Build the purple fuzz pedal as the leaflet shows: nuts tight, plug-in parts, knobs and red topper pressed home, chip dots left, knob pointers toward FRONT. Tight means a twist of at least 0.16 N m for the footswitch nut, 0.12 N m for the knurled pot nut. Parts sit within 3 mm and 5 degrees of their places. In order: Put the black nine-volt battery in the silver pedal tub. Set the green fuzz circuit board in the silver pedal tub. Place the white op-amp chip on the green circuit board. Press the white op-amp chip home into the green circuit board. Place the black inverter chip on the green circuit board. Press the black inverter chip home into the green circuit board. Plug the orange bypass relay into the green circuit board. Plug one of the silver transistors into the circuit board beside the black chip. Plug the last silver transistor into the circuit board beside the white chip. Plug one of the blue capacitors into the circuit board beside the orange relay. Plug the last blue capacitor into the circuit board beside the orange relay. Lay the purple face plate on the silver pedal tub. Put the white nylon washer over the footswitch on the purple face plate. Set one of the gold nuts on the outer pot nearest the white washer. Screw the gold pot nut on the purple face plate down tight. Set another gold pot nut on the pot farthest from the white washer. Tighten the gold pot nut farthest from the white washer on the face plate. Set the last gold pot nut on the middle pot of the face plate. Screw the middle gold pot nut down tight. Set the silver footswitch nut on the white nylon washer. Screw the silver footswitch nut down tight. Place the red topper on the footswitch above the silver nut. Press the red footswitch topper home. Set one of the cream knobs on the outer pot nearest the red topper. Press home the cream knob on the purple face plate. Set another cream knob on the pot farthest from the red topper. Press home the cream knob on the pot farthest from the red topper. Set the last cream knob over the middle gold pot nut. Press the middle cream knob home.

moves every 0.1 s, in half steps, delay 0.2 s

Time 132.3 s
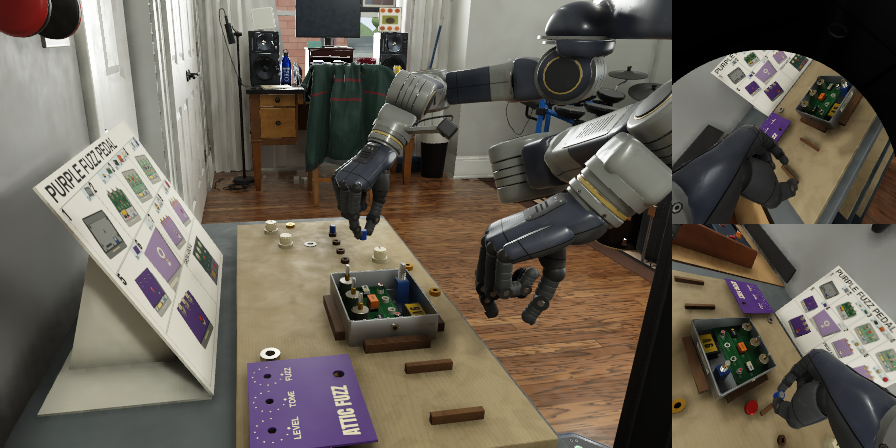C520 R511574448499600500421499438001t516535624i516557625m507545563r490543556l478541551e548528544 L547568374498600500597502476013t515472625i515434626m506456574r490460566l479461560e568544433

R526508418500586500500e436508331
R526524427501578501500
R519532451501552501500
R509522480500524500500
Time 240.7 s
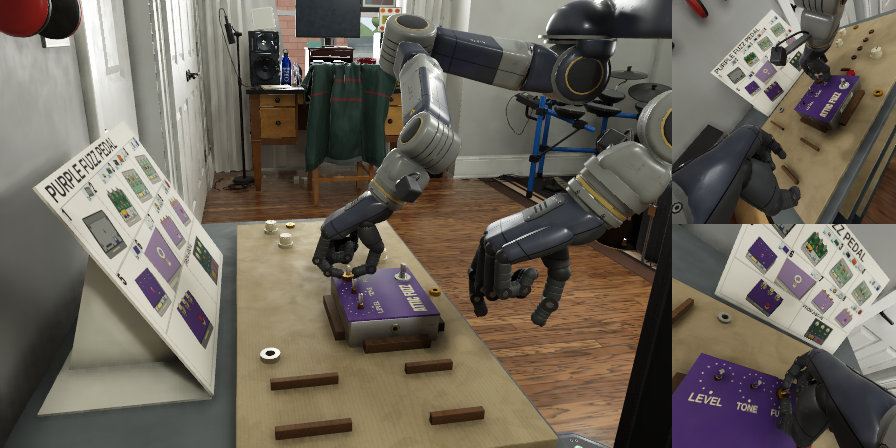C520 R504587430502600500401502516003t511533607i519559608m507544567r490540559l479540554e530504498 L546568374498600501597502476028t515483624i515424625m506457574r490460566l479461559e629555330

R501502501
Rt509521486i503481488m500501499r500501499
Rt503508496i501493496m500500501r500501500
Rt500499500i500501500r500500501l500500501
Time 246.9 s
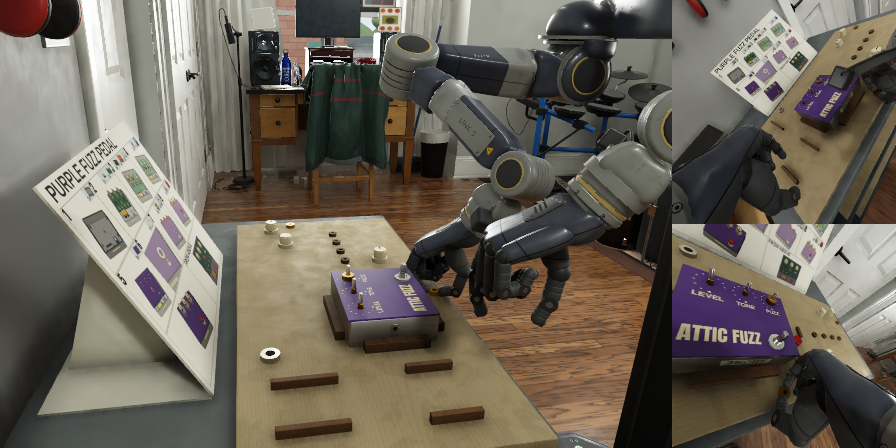C520 R539598439502600499413503549005t518533605i518561607m507544570r491540562l479539555e530512486 L546568374498600501597502476028t515483624i515424625m506457574r490460566l479461559e629555330

R500482503
R500480503m500500497r499501498l500501498
R501480501e501486501
R501484501e501482499
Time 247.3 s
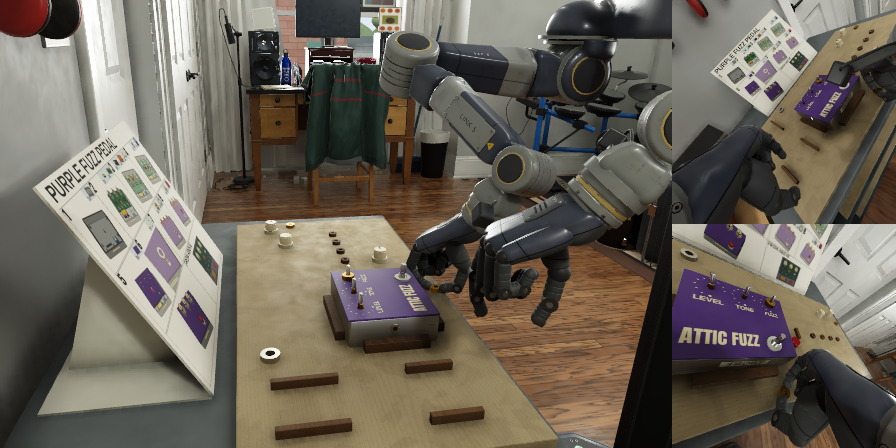C520 R539596438503600499413503549004t518533606i518560608m507544566r491540558l479540553e530511487 L546568374498600501597502476028t515483624i515424625m506457574r490460566l479461559e629555330

R501488501m500501498r500502499l500501499e501488499
Re501498499
R503498503
hold
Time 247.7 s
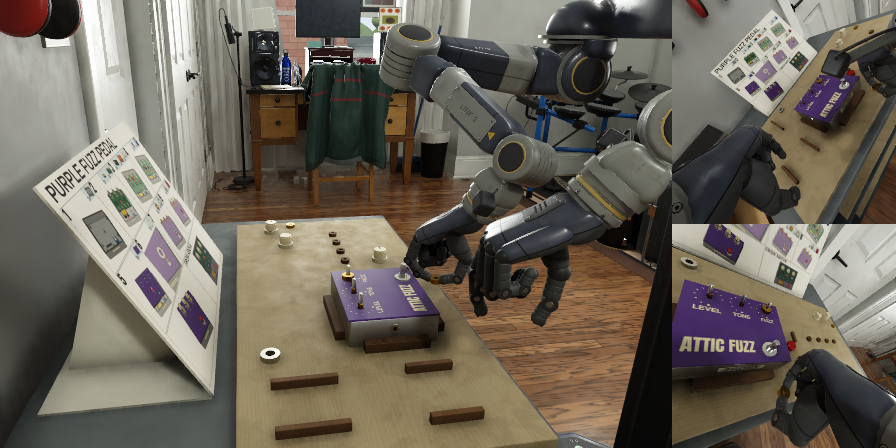C520 R539592438502600499413503549005t518533606i518560608m507544564r490541557l479541551e530508487 L546568374498600501597502476028t515483624i515424625m506457574r490460566l479461559e629555330

R500498503
R500494503
R500474500500498500500
R496452496500492500500
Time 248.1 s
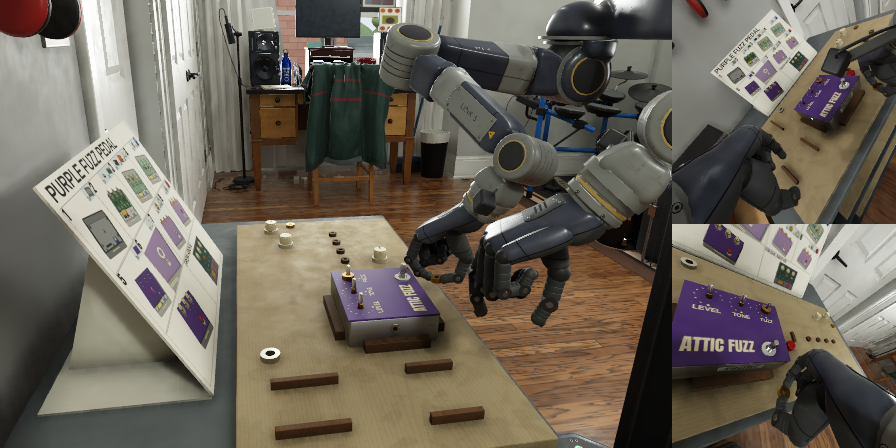C520 R539592439503600499413503549005t518533606i518560608m507545563r490542556l478542551e530508487 L546568374498600501597502476028t515483624i515424625m506457574r490460566l479461559e629555329

R480440483500470500500
R466440468500448500500e508444531
R457454458500432500500e509452538
R451474453500422500500e508470545
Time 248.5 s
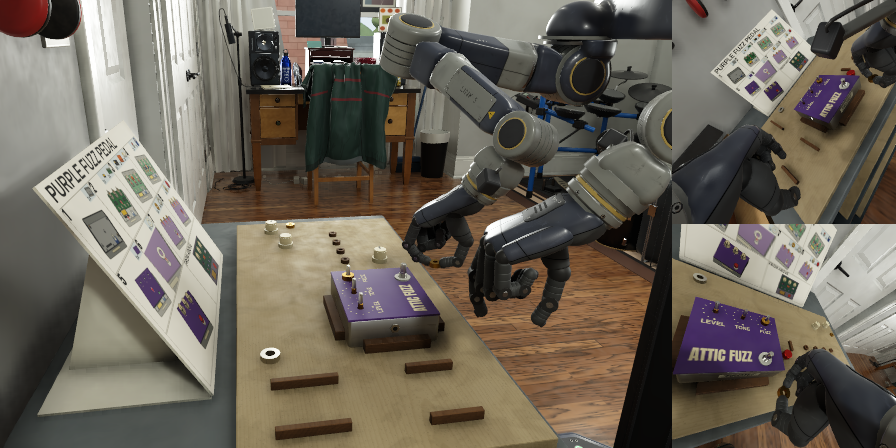C520 R537583437503600499408503539005t518533606i518560608m507545563r490542556l478542551e531502491 L546568374498600501597502476028t515483624i515424625m506457574r490460566l479461559e629555329

R448488450499418501500e505488551
R447494448499418501500e504498547
R448500450500418500500e501508544
R450500451499418499500e501512533
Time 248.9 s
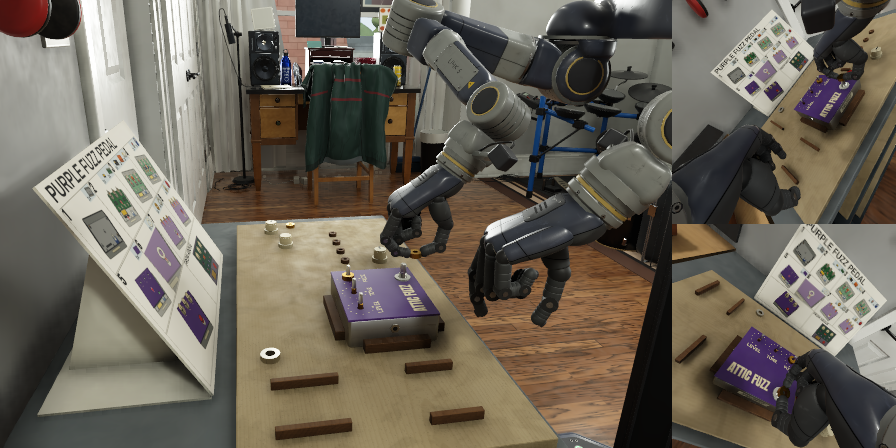C520 R527577426503600501401503484005t518533606i518560608m507545563r490542556l478542551e532494500 L546568374498600501597502476028t515483624i515424625m506457574r490460566l479461559e629555330

R454500456497426500500e501504516
R458500460497434500500e499508504
R461500463497438500500
R462502464497442500500
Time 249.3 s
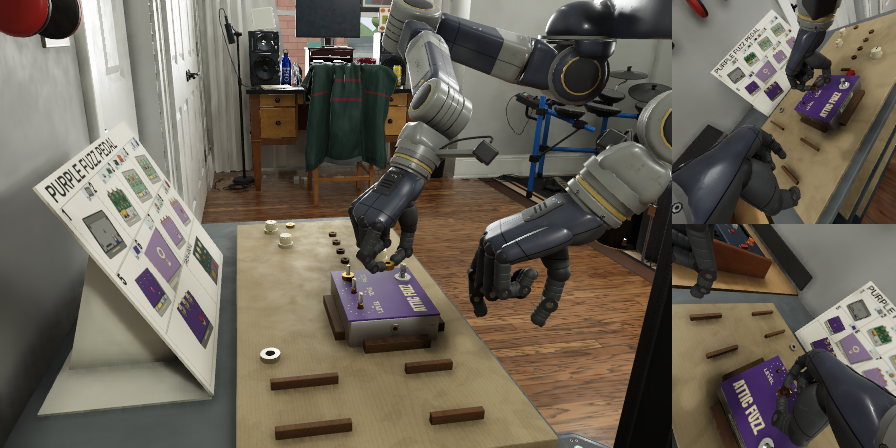C520 R516576415502600503427504431005t518533606i518560608m507545563r490542556l478542551e533495506 L546568374498600501597502476028t515483624i515424625m506457574r490460566l479461559e629555330

R471510473499452501500
R486522486499472501500
R497524497i502493496r500501499
R501512501
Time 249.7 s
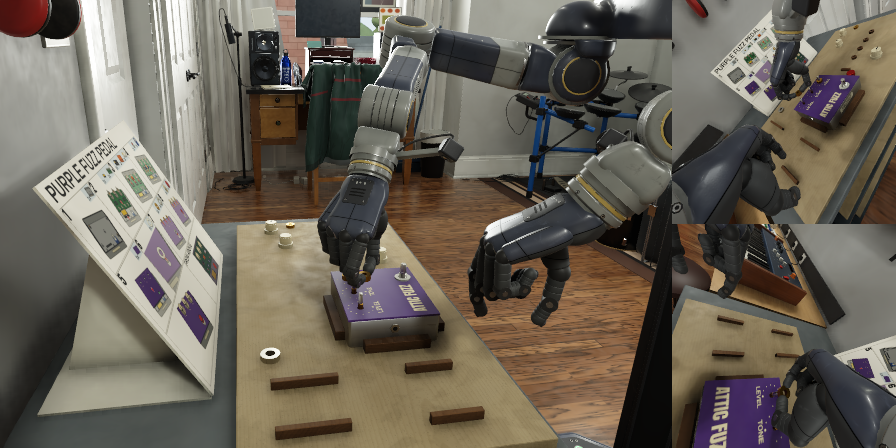C520 R508577407501600503462503408005t518533606i518560608m507545563r490542556l478542551e531505504 L546568374498600501597502476028t515483624i515424625m506457574r490460566l479461559e629555329

hold
hold
R503506503
R504512504500498500500e500502500
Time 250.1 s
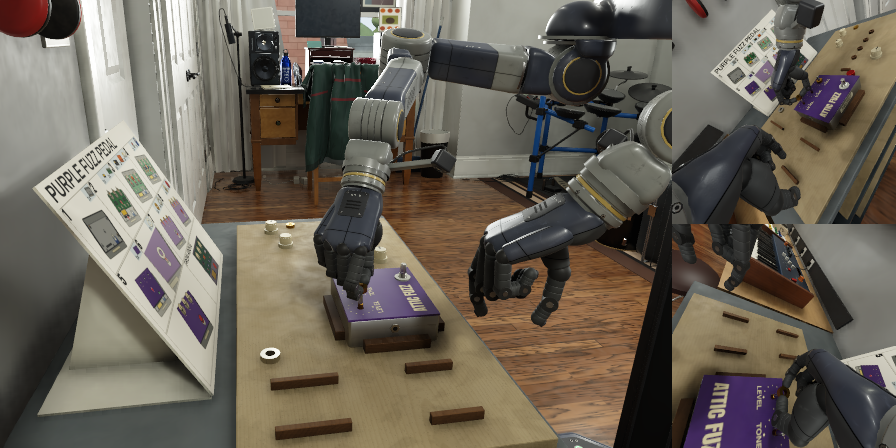C520 R507581407501600503466503406005t518533606i519560608m507545563r490543556l478542551e530509504 L546568374498600501597502476028t515483624i515424625m506457574r490460566l479461559e629555329

R504518504
R501520501
R501518501
R501512501
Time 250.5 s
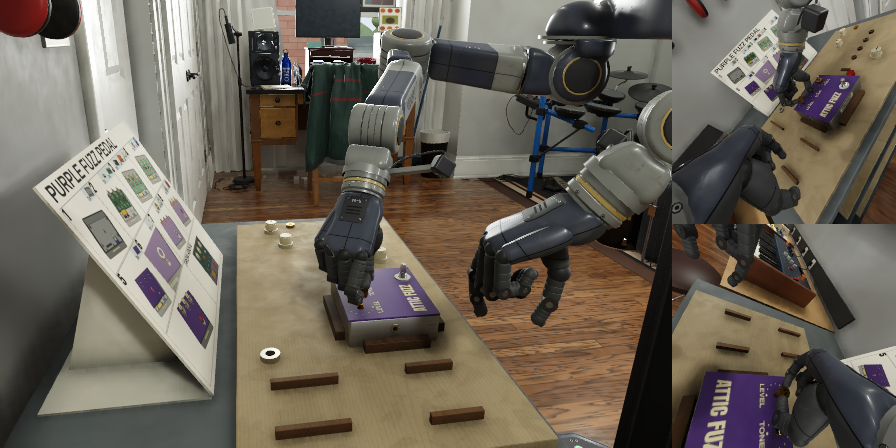C520 R507583407501600503466503406005t518533606i519560608m507545563r490543556l478542551e530509504 L546568374498600501597502476028t515483624i515424625m506457574r490460566l479461559e629555330

R501508501
R503506503
hold
hold
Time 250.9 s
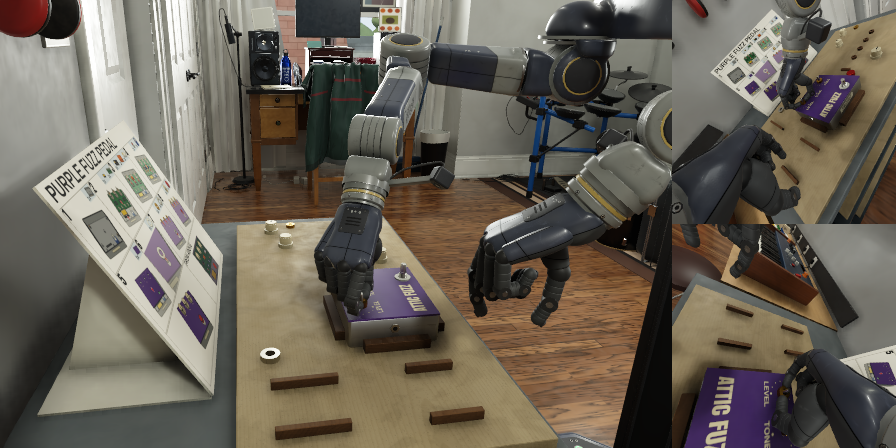C520 R507587407501600503466503406005t518533606i519560608m507545563r490543556l478542551e530511503 L546568374498600501597502476028t515483624i515424625m506457574r490460566l479461559e629555330

R503502503500526500500
R503502503500550500500e500464477
R504502504500560500500
R504502504500566500500
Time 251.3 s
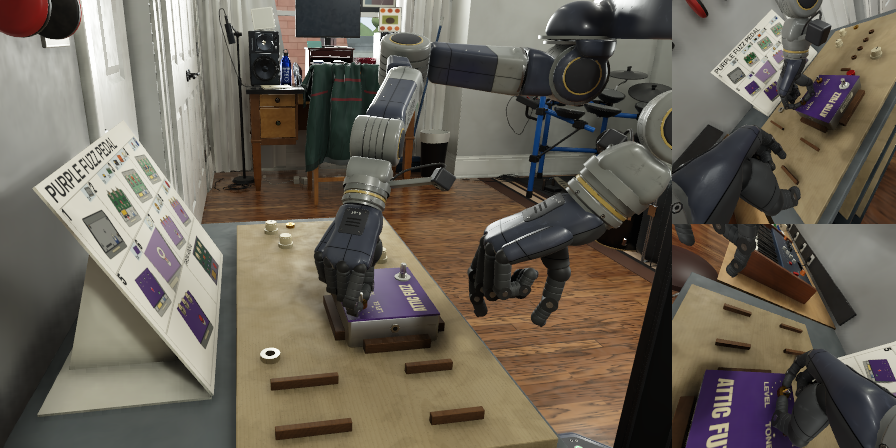C520 R507587407501600503459503409005t518533606i519560607m507545563r490543556l478542551e530509503 L546568374498600501597502476028t515483624i515424625m506457574r490460566l479461559e629555330

R503502503500574500500
R503502503500582500500e501496443
R503502503500592500500
R503500503501598501500e507512418
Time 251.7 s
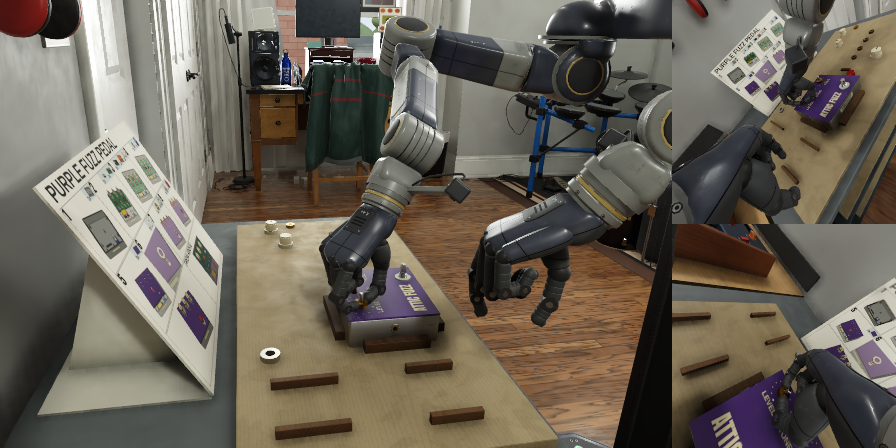C520 R507587407502600502421503439005t518533606i519560607m507545563r490543556l478542551e530505496 L546568374498600501597502476028t515483624i515424625m506457574r490460566l479461559e629555330

R503500503501600501500
R503500503500602500500e517524411
R504500501500602500500
R504500501500600500500e526534418
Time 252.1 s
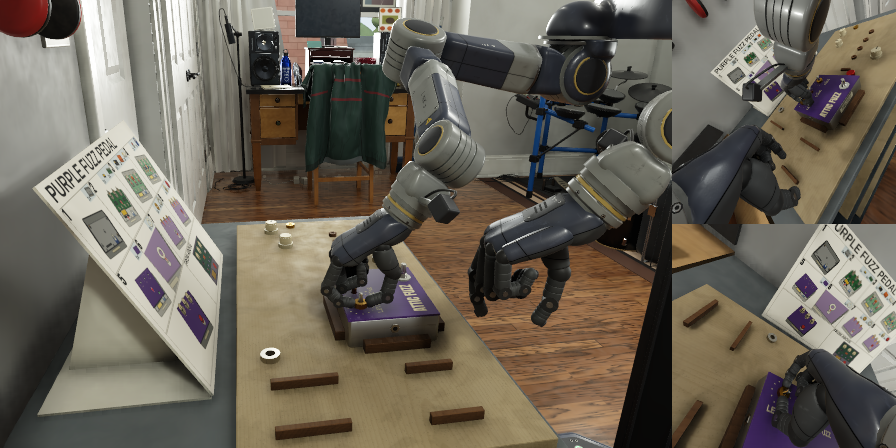C520 R508587407502600500400502505005t517533606i519560607m507545563r490543556l478542551e532507480 L546568374498600501597502476028t515483624i515424625m506457574r490460566l479461559e629555329

R504500501500600500500
R504500501500588500500
R504500501500550500500
R503500503500516500500
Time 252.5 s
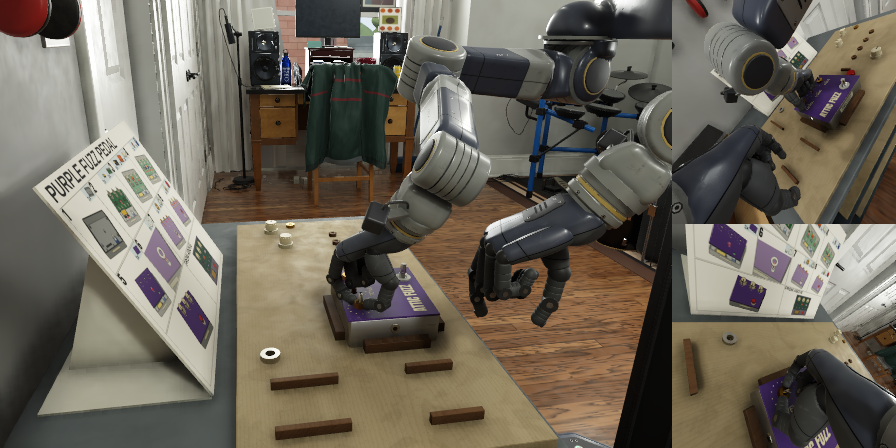C520 R508587407502600498431503572005t517533606i519560607m507545563r490543556l478542551e537513463 L546568374498600501597502476028t515483624i515424625m506457574r490460566l479461559e629556329

Re506496492
hold
hold
Rt501504499i500495498
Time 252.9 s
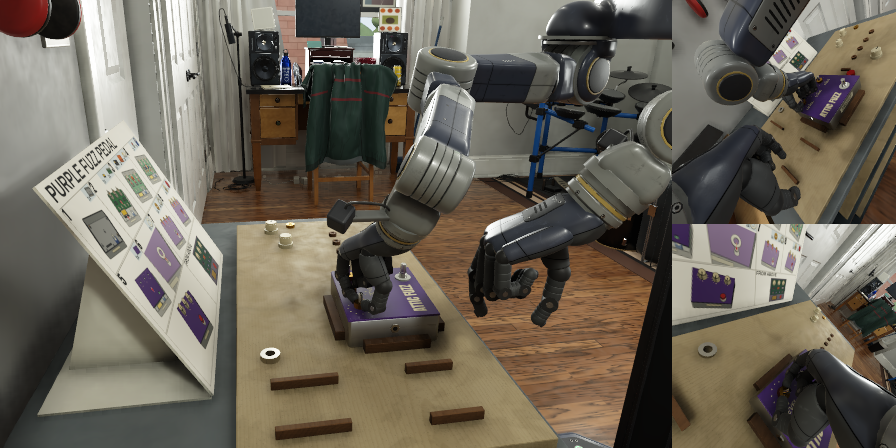C520 R508587407501600498449503586005t518533606i519560607m507545563r490543556l478542551e540516458 L546568374498600501597502476028t515483624i515424625m506457574r490460566l479461559e629555329

Rt500501500i500499500
Rt500499500i500501500
Rt500498500i500502500
hold
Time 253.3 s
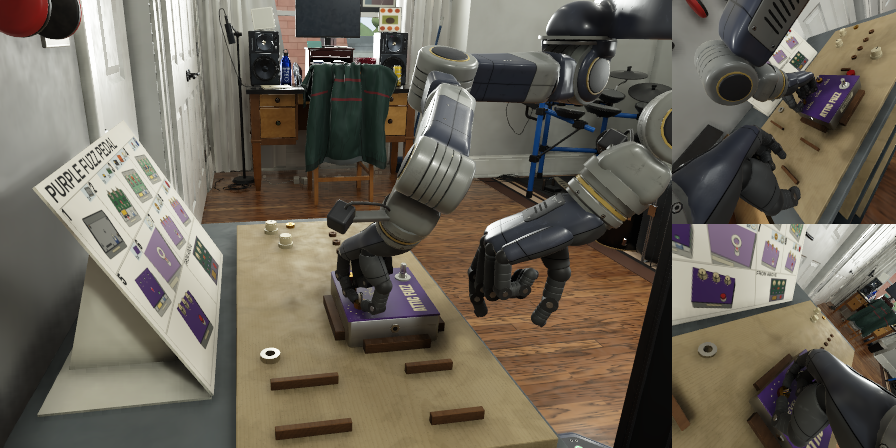C520 R508587407501600498449503586005t518532606i519560608m507545563r490543556l478542551e540516458 L546568374498600501597502476028t515483624i515424625m506457574r490460566l479461559e629555329

hold
R501498501500498500500
R501494501500488500500
R500490503500468500500
R499486504500434500500m500500501r500500501l500500501e477466548
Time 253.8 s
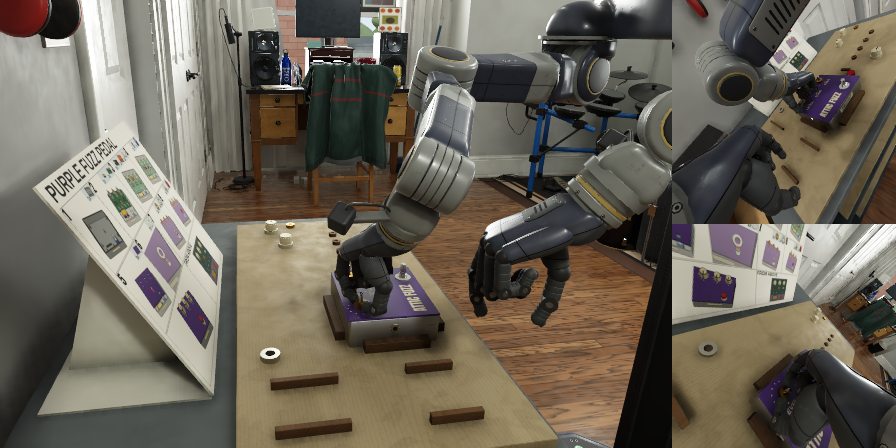C520 R508587407501600498447503585008t518531606i519562608m507545563r490543556l478542551e540516458 L546568374498600501597502476028t515483624i515424625m506457574r490460566l479461559e629555329

R499484504500408500500m500499502r500499502e472452569
R500490503500400500500m500499506r500498504l500499504e474460579
R501496501500398500500i499501500m500499507r500499503l501497504e478470583
R500498500500398500500m500500506r500499506l501498505
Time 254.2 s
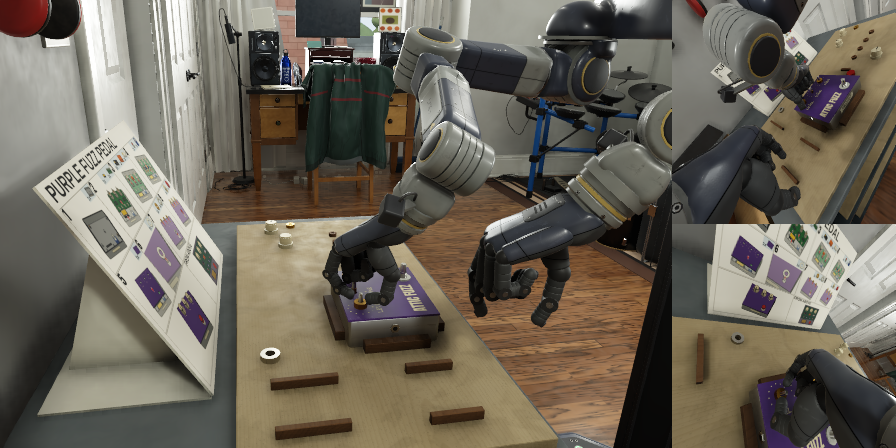C520 R508584407502600499411502545008t518531606i519562608m507544564r490542557l478541552e535509468 L546568374498600501597502476028t515483624i515424625m506457574r490460566l479461559e629555329

R501500501499398499500m500500505l500500503e486486589
R500498500499398499500r500499504l500500503
R499498501500404500500m499500503e496498576
R500500500497418500500r500500502e501492552
